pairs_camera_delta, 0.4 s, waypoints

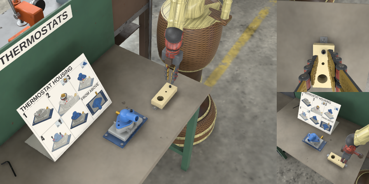R 161 -72 1834, 1 67 74, 87 36 -34, 22. Camera 1405, -1 -67 -74

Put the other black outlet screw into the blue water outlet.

position x=+2 y=+17 z=+22 rotation rx=-0.1 ry=-0.4 rz=-0.6
